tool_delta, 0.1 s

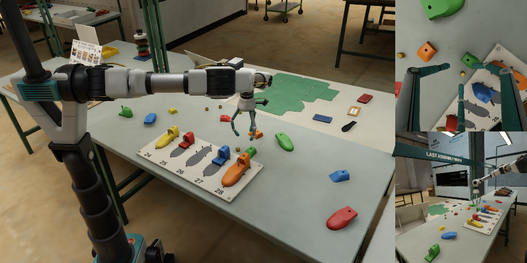R 150 858 1194, -1 100 0, -61 -1 -79, 67, tips 0 -40 200, 35 20 200, -34 20 200. Base. Camera 954, -5 57 82, 100 10 0

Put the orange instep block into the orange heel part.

R476414504501501562501t500500500i500500500m500500500 B500500500
